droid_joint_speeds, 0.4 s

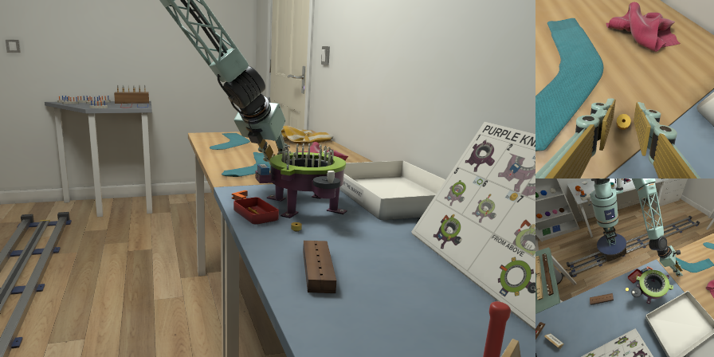R joints -1 65 77 79 29 -116, 1111 185 820, 45 49 -75, 74 -67 0, 34. Torso joints 160. Camera 707 -1201 1177, 25 93 -28, 97 -25 2

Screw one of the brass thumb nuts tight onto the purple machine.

[0.00, 0.01, -0.01, 0.01, 0.00, -0.01, 0.81, 0.000]
